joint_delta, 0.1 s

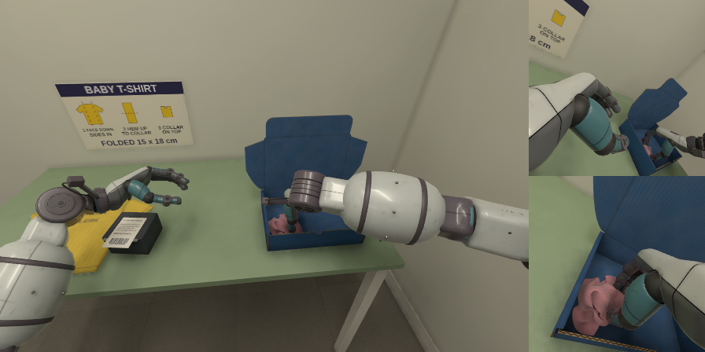R joints 97 45 -83 109 37 -77 79, 756 -143 823, 0 0 -100, 99 -16 0, 38, tips 21 28 153, 30 87 154, 5 86 154. L joints 50 32 -4 101 89 -59 27, 758 190 977, -5 -94 -34, -99 8 -8, 49, tips 22 -23 153, 30 -93 155, 6 -93 155. Torso joints 412. Base. Head -5 35. Camera 232 -8 1381, 82 -7 -57, -9 -100 0

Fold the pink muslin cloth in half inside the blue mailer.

R500500500500500500500492t500504500i500496500m500495500 Lt500500500i500500500m500500500
